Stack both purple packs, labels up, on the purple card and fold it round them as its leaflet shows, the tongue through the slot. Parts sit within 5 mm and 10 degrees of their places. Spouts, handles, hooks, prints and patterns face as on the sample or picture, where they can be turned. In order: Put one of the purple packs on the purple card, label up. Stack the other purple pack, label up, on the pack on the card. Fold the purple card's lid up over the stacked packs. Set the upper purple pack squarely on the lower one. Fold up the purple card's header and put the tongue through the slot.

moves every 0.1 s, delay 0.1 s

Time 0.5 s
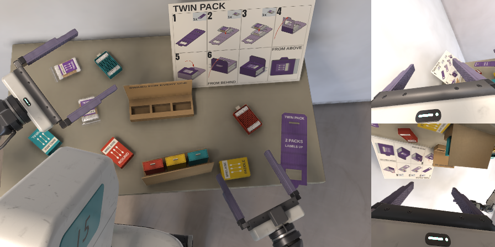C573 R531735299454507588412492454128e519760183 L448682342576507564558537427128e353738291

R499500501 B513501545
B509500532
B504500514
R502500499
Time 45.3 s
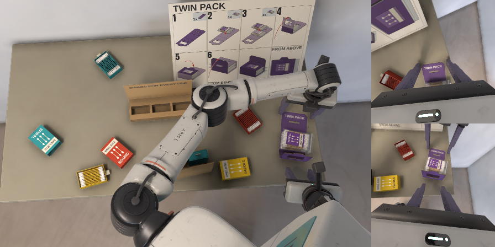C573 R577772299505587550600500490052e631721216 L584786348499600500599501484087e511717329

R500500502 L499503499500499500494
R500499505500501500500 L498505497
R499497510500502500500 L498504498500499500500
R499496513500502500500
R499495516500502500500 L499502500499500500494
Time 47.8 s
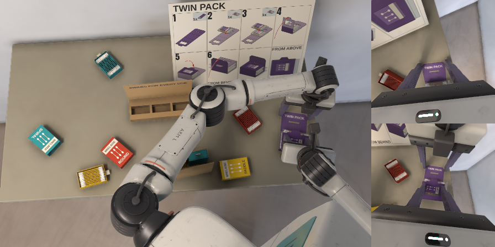C573 R579777324508586550599500484052e621722232 L583787347500600500599500485079e510718329

L500483495
L500481491
L499480487
L498481483498500500500
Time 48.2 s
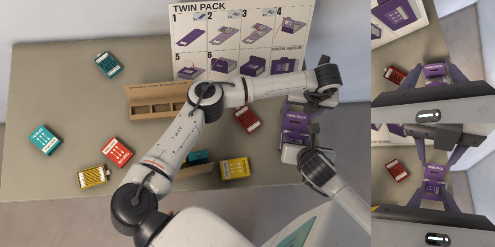C573 R579777323508586550599500484052e621722232 L583780345500600500599501485079e509715331

L498483480497500500500
L498488480496500501500
L498492481495500501500
L498496484494500501500
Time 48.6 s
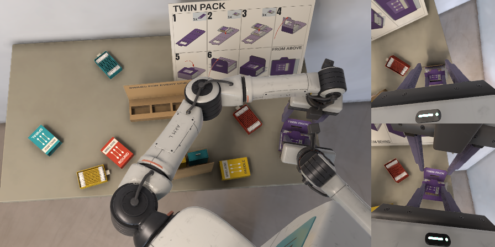C573 R579777323508586550599500484052e621722232 L581774336499600496599501485079e508714332

L499499488494500500500
R500502500 L499502492496500500500
R500500501 L500502495497500500500
R500499502 L500502497
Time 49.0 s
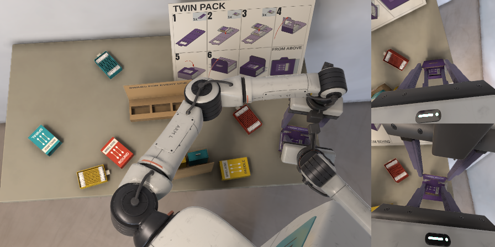C573 R579777323508586550599500484052e621722232 L581773332498600491599501485079e508714332

R501499503
R501498503
R501498504
R500499504
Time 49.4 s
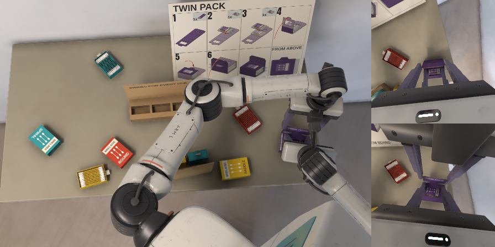C573 R579776324508587549599500484052e621721232 L581773332498599490599501485079e508714332

R500501504
R501501505
R501502505
R501502504
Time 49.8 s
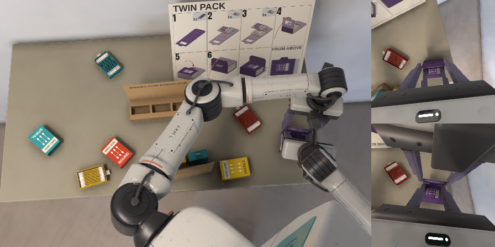C573 R579777326508587549599500484052e620721233 L581773332498599489599501485079e508714332

R501502503
hold
hold
hold
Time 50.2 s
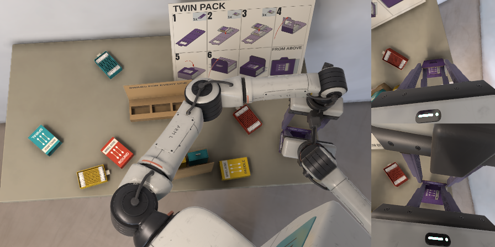C573 R579777327508587550599500484052e620721234 L581773332498599489599501485079e508714332

R501502501504501499500
R501502501508501499500
R500502500509500498500
R500502500510500498500e504513487 L500502500
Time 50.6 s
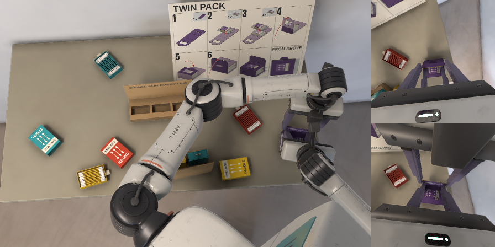C573 R580777328509582556599500484052e621722232 L581773332498599489599501485079e508714331

R500502501510500498500
R500502501509500499500 L500502499
R501502502506500499500
R501502502504500499500
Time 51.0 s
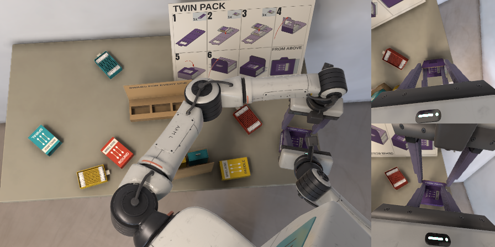C573 R580776328511573568599500484052e622727227 L581773332498599490599501485079e508715332

R501502503 L499502499
R501503503501500500500
L500502499
hold
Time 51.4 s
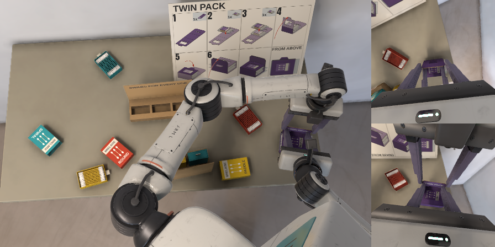C573 R580776328511571570599500484052e623728226 L581773332498599490599501486079e508715332

hold
R501502501 L500501499499500500513
R501500500
R501497499 L500500499
R500493498499500500500 L500499499
R498486493496500500500 L500497500
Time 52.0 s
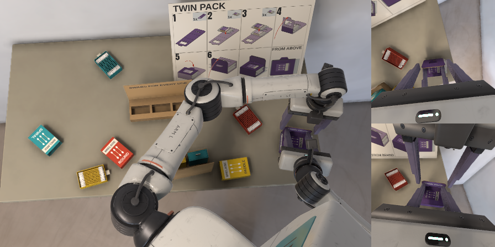C573 R580776328511571570599500484052e623728225 L581773331498599489599501485092e508715332

R498480488493500501500 L500495501
R497477485489500502500 L500488501
R497476483487500502500 L500479502
R496479484488500502500 L500472503
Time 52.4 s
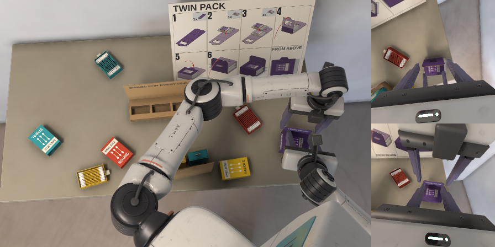C573 R579768324510578562599500484052e624721228 L581771331498599489599500485092e508713332

R497484486490500502500 L500471504
R499489491493500501500 L501476504
R499494495495500501500 L501484503
R500498497 L500492501
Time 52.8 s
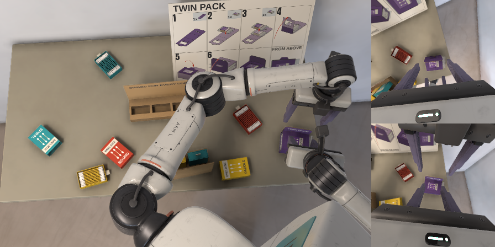C573 R578760318508586550599500484052e625714231 L581759333498599489599500486092e509707332

R500499499499500500500
hold
hold
hold
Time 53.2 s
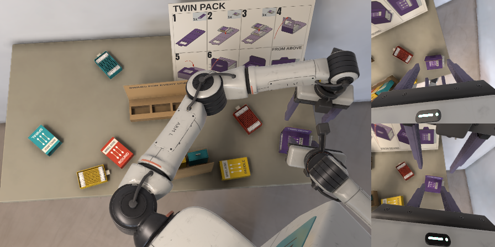C573 R578760317508587548599500484052e624713231 L581757333498599489599500485092e509706332

hold
hold
hold
hold
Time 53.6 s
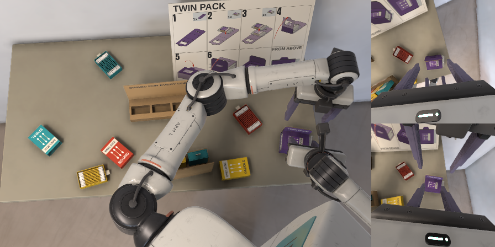C573 R578760317508587548599500484052e624713231 L581757333498599489599500485092e509706332

hold
hold
hold
hold
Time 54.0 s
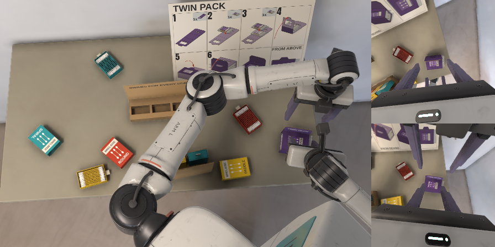C573 R578760317508587548599500484052e624713231 L581757333498599489599500485092e509706332

done
